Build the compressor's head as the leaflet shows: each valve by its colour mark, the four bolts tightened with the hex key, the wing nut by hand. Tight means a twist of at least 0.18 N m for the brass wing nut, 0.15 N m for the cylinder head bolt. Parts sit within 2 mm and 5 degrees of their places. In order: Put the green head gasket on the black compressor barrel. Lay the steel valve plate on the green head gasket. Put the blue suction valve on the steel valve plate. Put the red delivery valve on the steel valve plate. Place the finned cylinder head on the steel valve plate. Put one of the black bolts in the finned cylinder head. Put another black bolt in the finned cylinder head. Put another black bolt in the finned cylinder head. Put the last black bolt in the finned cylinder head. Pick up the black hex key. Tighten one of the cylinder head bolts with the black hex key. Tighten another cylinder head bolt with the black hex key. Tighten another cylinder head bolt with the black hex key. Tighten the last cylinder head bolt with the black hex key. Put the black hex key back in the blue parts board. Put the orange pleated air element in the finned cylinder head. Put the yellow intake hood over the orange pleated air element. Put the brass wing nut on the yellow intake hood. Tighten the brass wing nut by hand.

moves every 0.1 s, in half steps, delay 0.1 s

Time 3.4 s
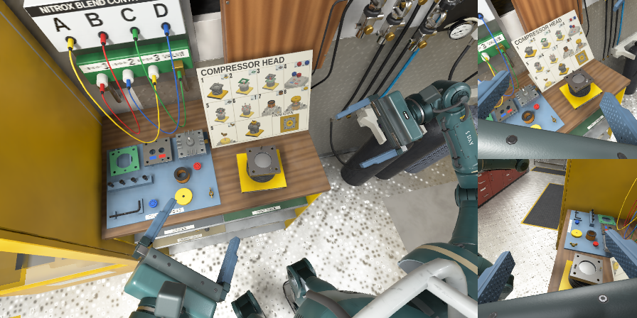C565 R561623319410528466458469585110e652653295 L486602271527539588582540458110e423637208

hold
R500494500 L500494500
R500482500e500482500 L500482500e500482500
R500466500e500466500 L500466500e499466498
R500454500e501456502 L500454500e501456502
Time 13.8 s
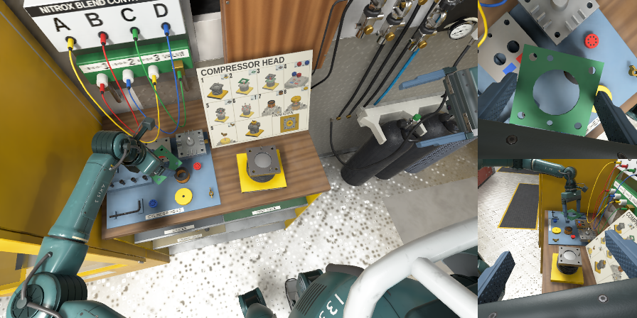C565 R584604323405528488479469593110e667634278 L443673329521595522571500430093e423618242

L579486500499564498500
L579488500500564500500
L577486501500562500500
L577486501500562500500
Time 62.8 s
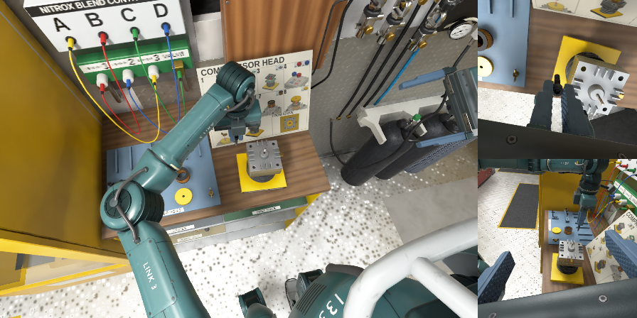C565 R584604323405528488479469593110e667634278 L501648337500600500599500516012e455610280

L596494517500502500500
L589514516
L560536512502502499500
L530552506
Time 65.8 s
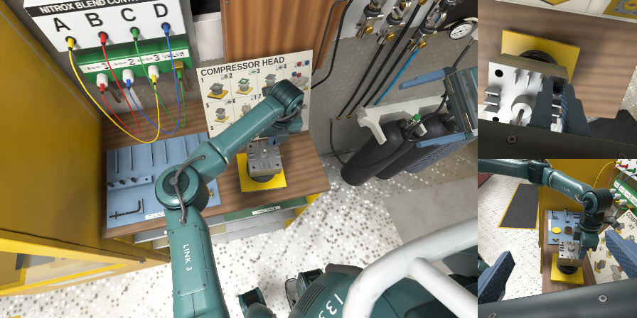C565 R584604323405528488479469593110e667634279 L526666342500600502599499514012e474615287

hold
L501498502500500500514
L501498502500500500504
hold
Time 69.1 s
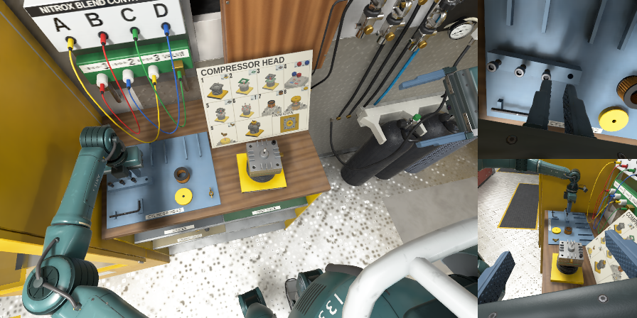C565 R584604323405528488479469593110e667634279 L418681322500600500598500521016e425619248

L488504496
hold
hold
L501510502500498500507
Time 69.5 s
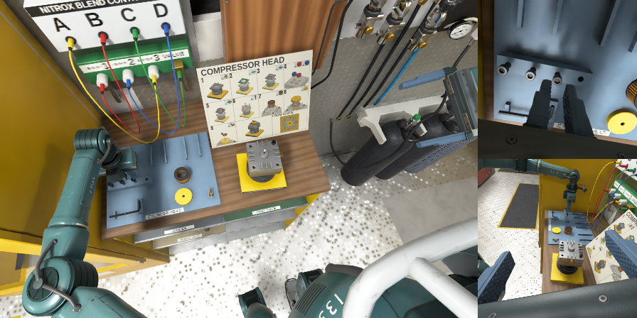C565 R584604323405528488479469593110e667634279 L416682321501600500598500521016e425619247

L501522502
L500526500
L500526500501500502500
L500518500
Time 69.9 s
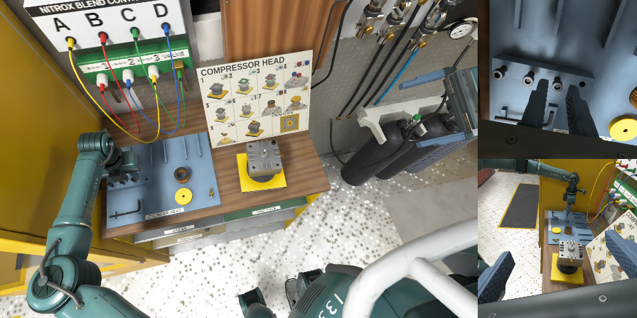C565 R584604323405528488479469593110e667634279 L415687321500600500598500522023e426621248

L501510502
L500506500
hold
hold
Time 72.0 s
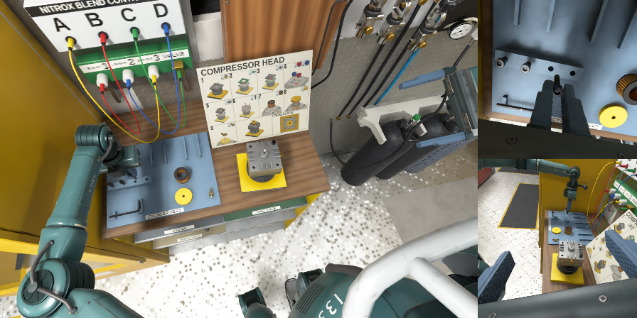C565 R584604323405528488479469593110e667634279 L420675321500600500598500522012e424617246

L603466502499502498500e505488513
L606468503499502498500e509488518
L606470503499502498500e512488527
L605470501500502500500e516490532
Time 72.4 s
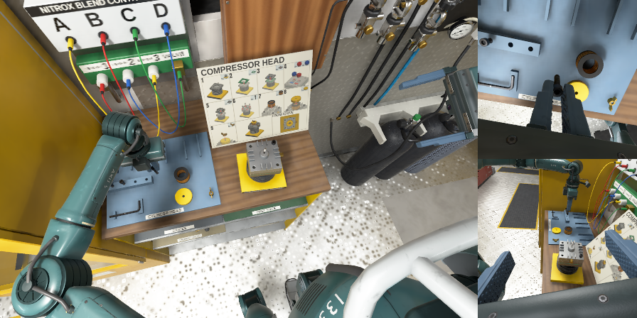C565 R584604323405528488479469593110e667634278 L441667322500600500598500520012e425614248

L605468501500504500500
L606466503
L606468503499502498500
L604468504
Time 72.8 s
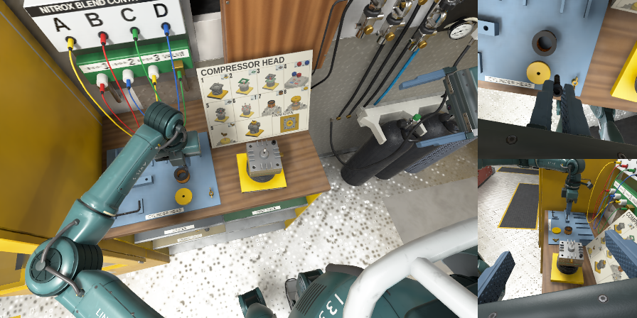C565 R584604323405528488479469593110e667634278 L465660322500600501598500518012e430612256

L603468502500502500500
L603468502500504500500
L606468503
L606468503500502500500
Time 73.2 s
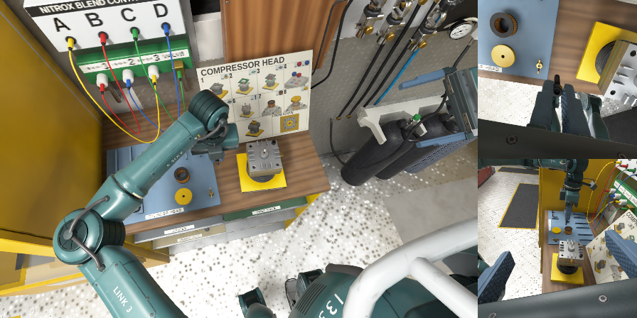C565 R584604323405528488479469593110e667634278 L488652323500600500599500516012e439610268

L604470504500502500500
Re500498500 L606474503500502500500e569470547
L603492502500502500500e569468541
L596512500500502500500e569484536
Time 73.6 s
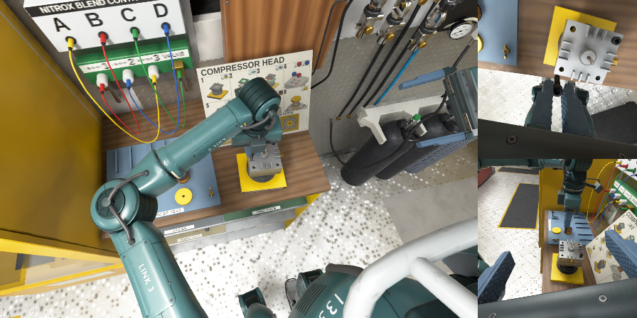C565 R584604323405528488479469593110e667634278 L511646324499600500599501514012e453605279

L569534502499502498500
L541548502
L520544501
L506530500
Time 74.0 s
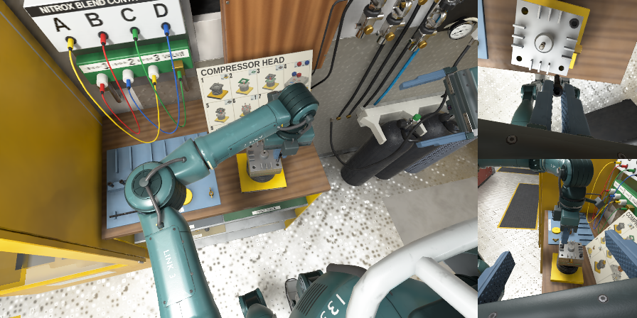C565 R584604323405528488479469593110e667633278 L528652324499600499599501513012e465605285

L502516499
hold
L498500501
hold
hold
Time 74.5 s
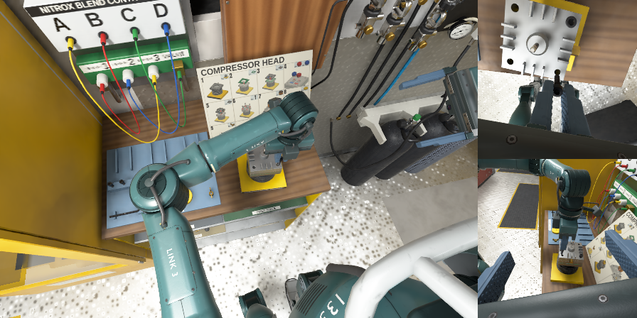C565 R584604323405528488479469593110e667633278 L528656324500600500599500513012e465608285

L499504503502500499500
L498508505504500500500
L500510504504502500500
L501510502
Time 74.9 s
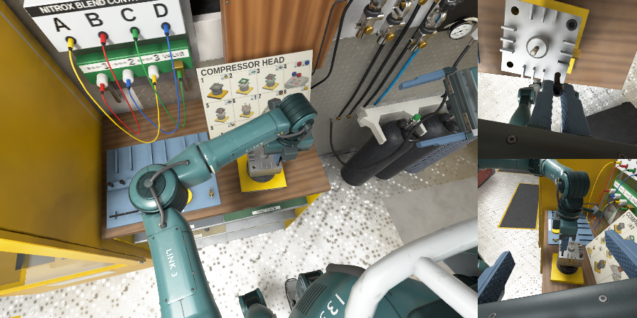C565 R584604323405528488479469593110e667633278 L528658325499600502599500513012e465608285

L500510500502500499500
L498510501
L498512501
L500512500
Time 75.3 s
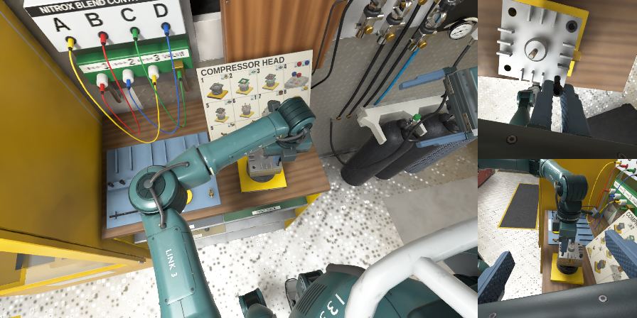C565 R584604323405528488479469593110e667633278 L528660325500600503599500513012e464609284

L500512500
L500512500
L500510500
L500510500
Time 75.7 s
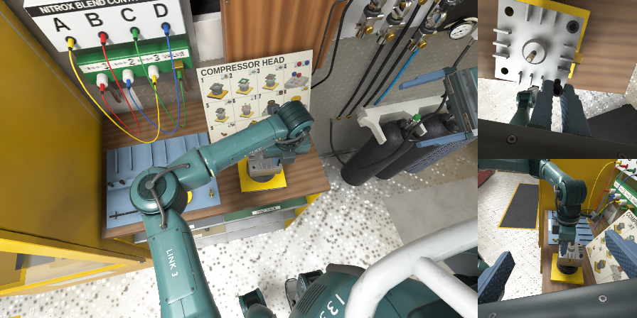C565 R584604323405528488479469593110e667633278 L528663325500600503599500513012e464611284

L500510500
L500510500
L500510500
L500510500
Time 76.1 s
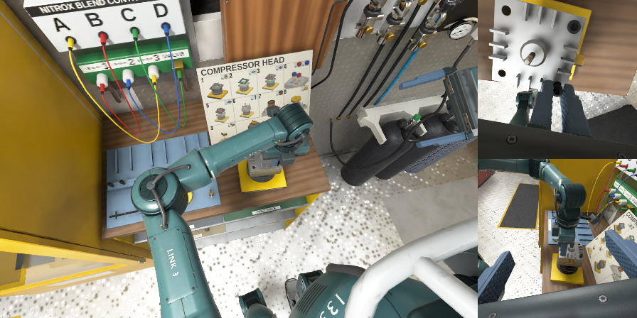C565 R584604323405528488479469593110e667633278 L528665325500600503599500513012e464612284

L500508500
hold
hold
hold
L500500500500500500515
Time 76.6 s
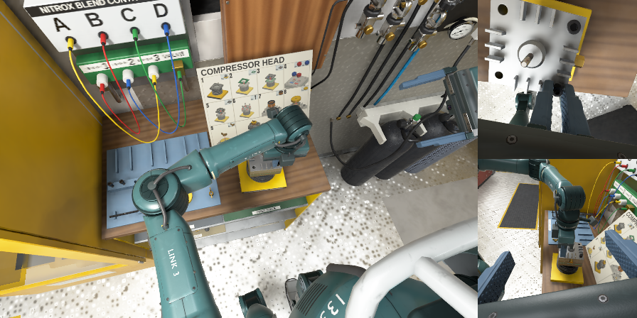C565 R584604323405528488479469593110e667633278 L528666325500600503599500513012e464613284

L500500500500500500504
hold
L496500500
hold
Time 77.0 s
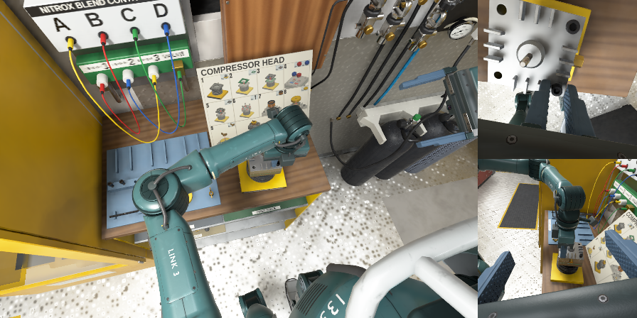C565 R584604323405528488479469593110e667633278 L528666325500600503599500513016e464613284

hold
hold
hold
L498480501
L494460500
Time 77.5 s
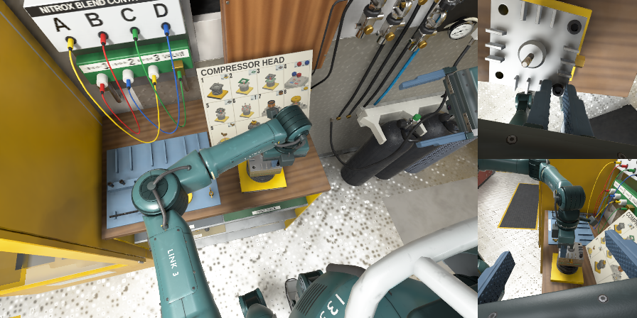C565 R584604323405528488479469593110e667633278 L528666325500600503599500513016e464613284

L472444500
L445438497498498501500
L419464496
L402496494500498500500
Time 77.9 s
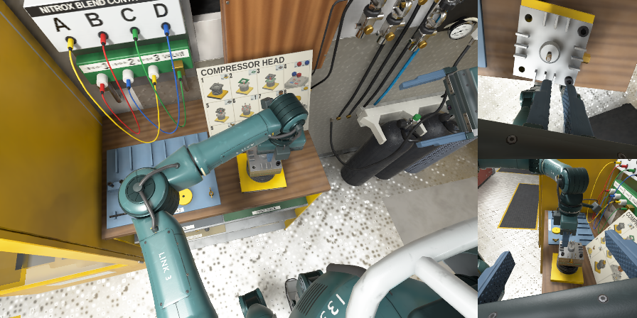C565 R584604323405528488479469593110e667633278 L522655325500600503599500513016e459607282

L393516495
L396524496498498501500
L396528496
L395528494498498501500
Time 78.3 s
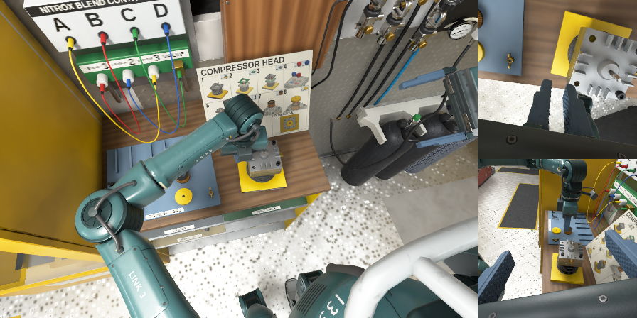C565 R584604323405528488479469593110e667633278 L499657324500600502599500515016e444608272

L397530494
L398530495500498500500
L396528496
L393528495500498500500
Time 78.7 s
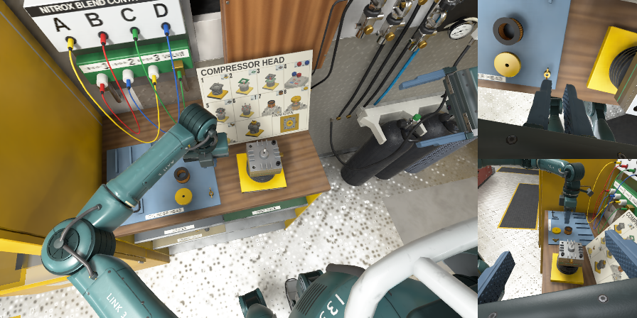C565 R584604323405528488479469593110e667633278 L476663323500600502599499516016e433611260

L398528495500496500500
L398530495
L396528496498498501500
L395528494
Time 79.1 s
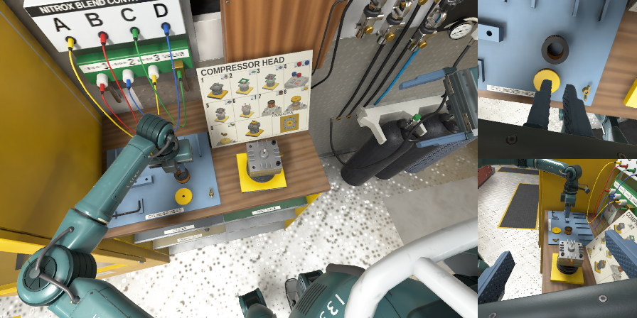C565 R584604323405528488479469593110e667633278 L453670321501600502598499518016e426613250

L396528496501498502500
L396528496501498502500
L398528495500498500500
L401528497500498500500
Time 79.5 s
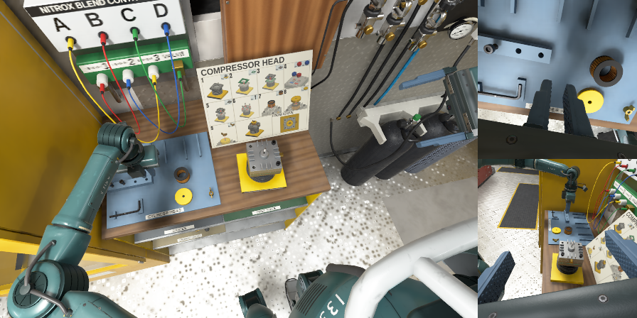C565 R584604323405528488479469593110e667633278 L430676320500600501598500519016e424615245

L415524495
L433518497501498502500
L455512500
L472508500
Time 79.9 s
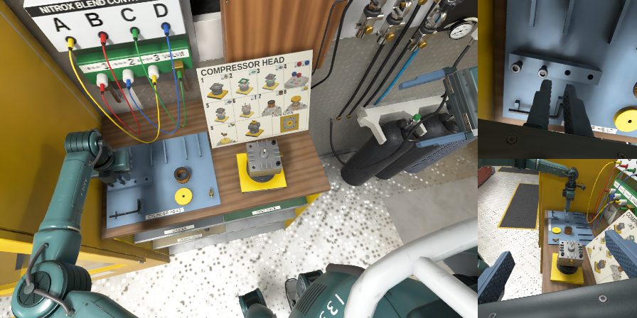C565 R584604323405528488479469593110e667633278 L410681319500600500598499521016e424617246

L485504499
hold
hold
hold
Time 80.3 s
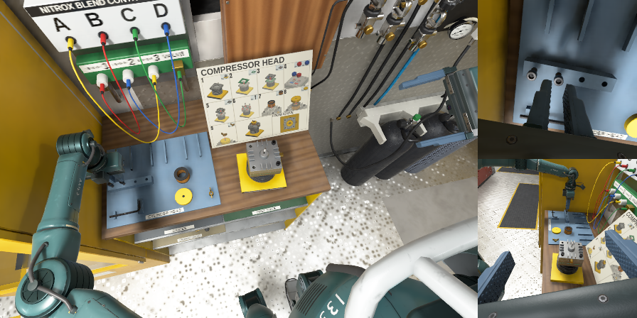C565 R584604323405528488479469593110e667633278 L406682319500600501598500521016e425617246

L503510501498500501507
L503522501497498499500
L503528501
L502526499
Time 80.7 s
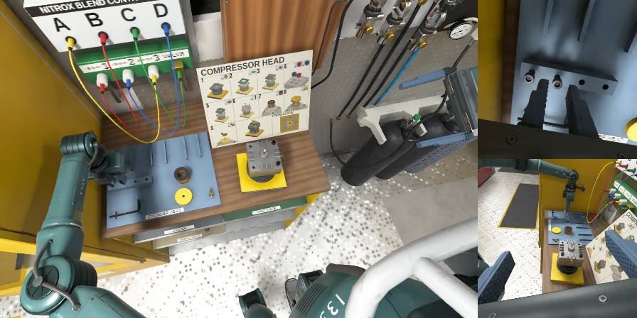C565 R584604323405528488479469593110e667633278 L407685319500600500598500522023e425618247

L500518500
L501510502
hold
L500502500
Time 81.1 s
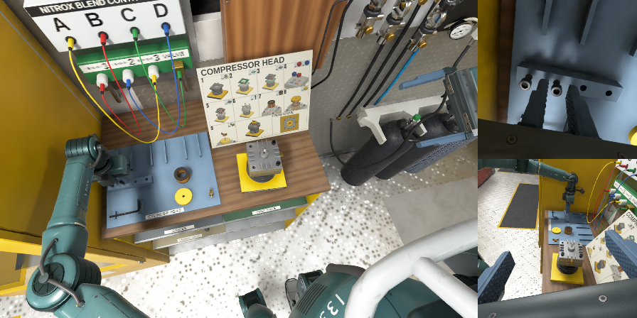C565 R584604323405528488479469593110e667633278 L407689319500600500598500522023e426620248

hold
hold
L500500500500500500494
hold
L500500500500500500494
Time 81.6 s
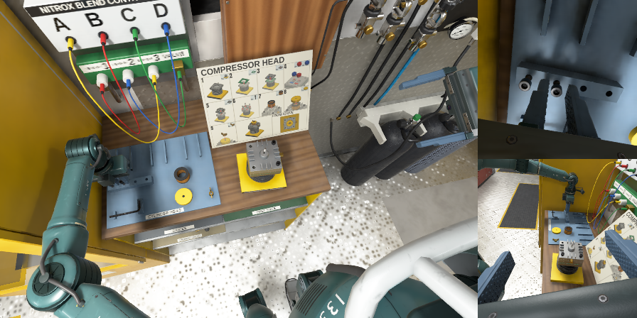C565 R584604323405528488479469593110e667633278 L407689319500600500598500522017e426620248

hold
L500500500500500500496
hold
L500500500500500500496
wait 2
L500480500
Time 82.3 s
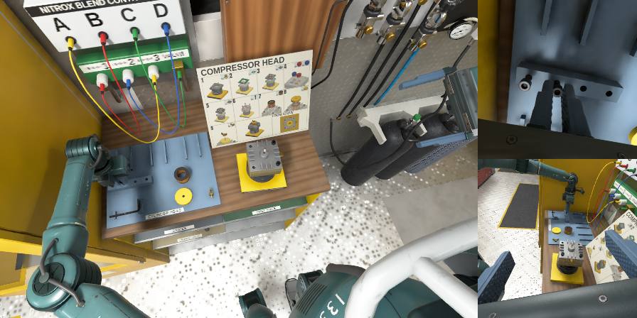C565 R584604323405528488479469593110e667633278 L407689319500600500598500522012e426620248

L502458499
L516434503
L534422506
L562436513500502500500e495468498
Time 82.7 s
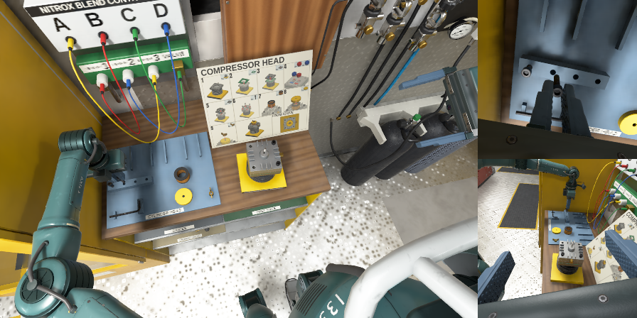C565 R584604323405528488479469593110e667633278 L409678319500600500598500522012e425616247

L588460518
L601472518498502501500
L603474519497504499500
L601474520
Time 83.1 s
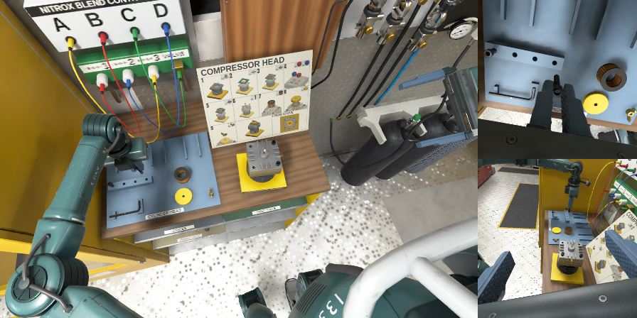C565 R584604323405528488479469593110e667634278 L429669323500600500598501520012e425612248

L602474522
L602474522500502500500
L601474520500504500500
L601474520
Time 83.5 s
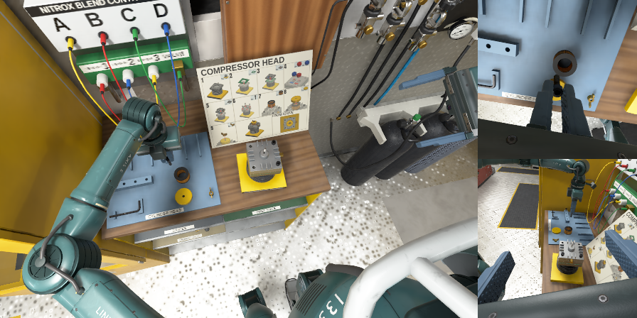C565 R584604323405528488479469593110e667634278 L451663328500600499598500518012e429610256

L601474520499502498500
L601474520
L601474520500504500500
L601476520
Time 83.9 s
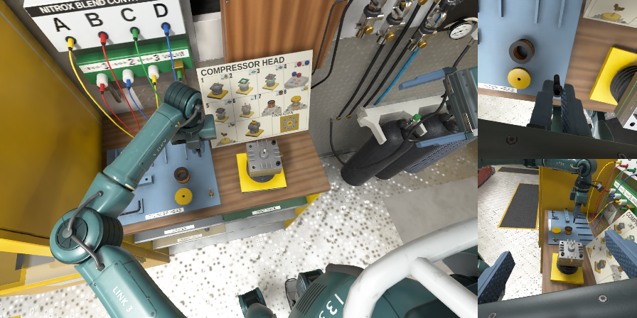C565 R584604323405528488479469593110e667634278 L474657333500600499599500516012e437609266

L601476520502502499500
L601480520502502499500
L599486520
L584498518499502498500
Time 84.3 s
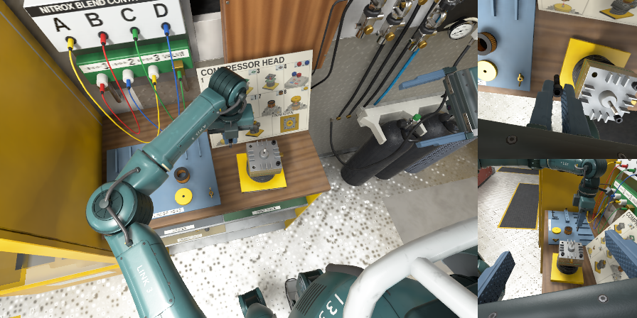C565 R584604323405528488479469593110e667634278 L497653337500600499599500514012e450606277

L564508512
L537518508500502500500
L514520503
L502514499
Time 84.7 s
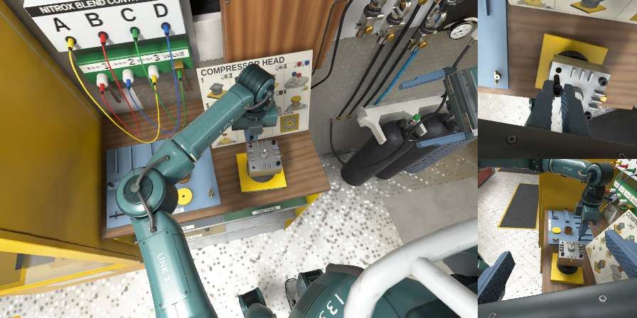C565 R584604323405528488479469593110e667634278 L509655340500600499599500513012e460607283

hold
hold
hold
L501500502
L500504504502500499500
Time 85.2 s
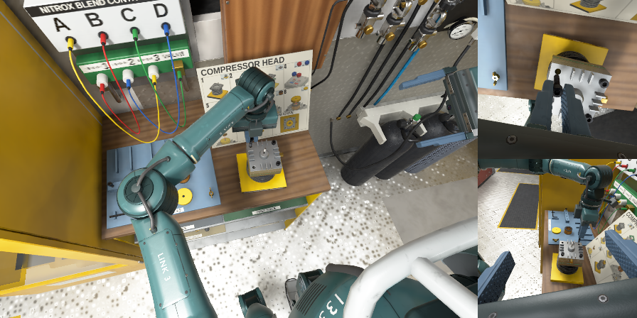C565 R584604323405528488479469593110e667634278 L509656339500600499599500513012e460608283

L500508504503500497500
L499510503503500497500
L501510502
L501510502
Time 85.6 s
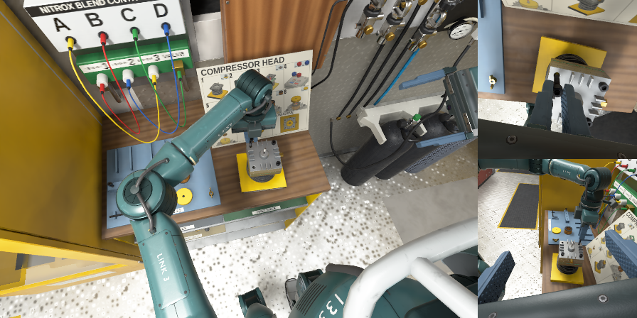C565 R584604323405528488479469593110e667634278 L509658340502600501599498513012e460609282

L501512502502500499500
L500512500
L498512501
L498510501
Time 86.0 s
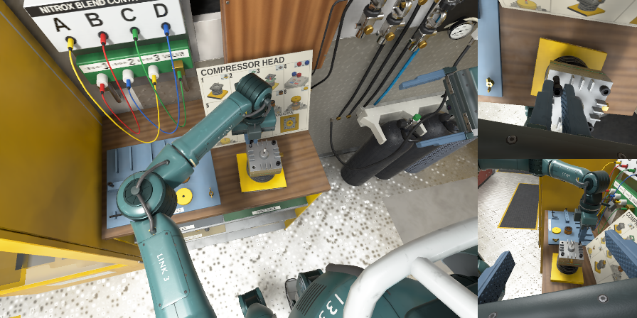C565 R584604323405528488479469593110e667634278 L509660340502600502599498513012e459610282

L500510500
L500512500
L500512500
L500510500
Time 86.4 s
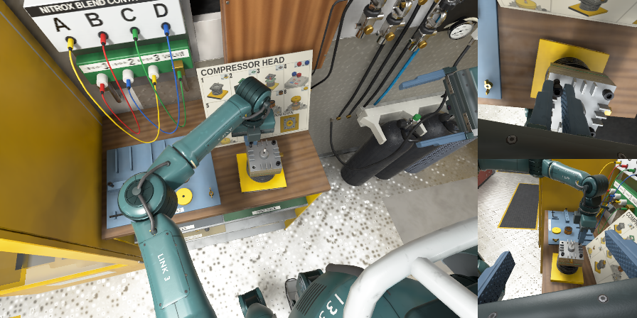C565 R584604323405528488479469593110e667634278 L508663341502600502599498513012e459611282

L500510500
L500510500
L500510500
L500508500
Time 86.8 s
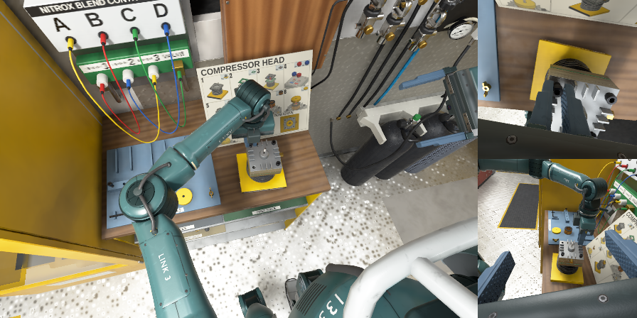C565 R584604323405528488479469593110e667634278 L508665341502600502599498513012e459612282

L500506500
hold
hold
L500498500500500500514
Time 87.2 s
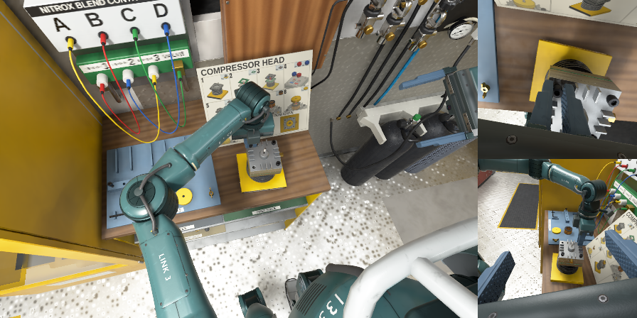C565 R584604323405528488479469593110e667634278 L508666341502600502599498513012e459613282

L500498500500500500504
hold
hold
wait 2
L497484499
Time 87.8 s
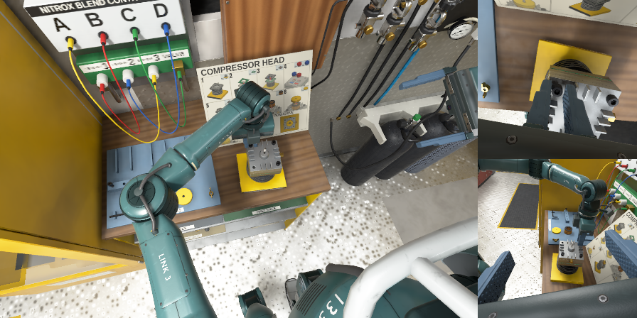C565 R584604323405528488479469593110e667634278 L509666341502600502599498513016e459613282

L488468496500504500500
L453472490499514503500
L419488483497524503500
L401504481497530503500
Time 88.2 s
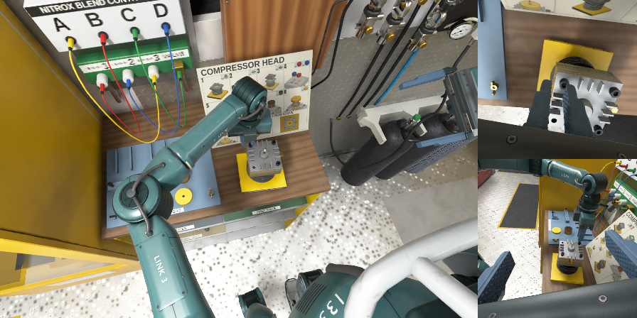C565 R584604323405528488479469593110e667634278 L504661339501600501600499508016e456610280

L399514480497530503500
L400522478495530504500
L400522478494532502500
L401522480494532502500
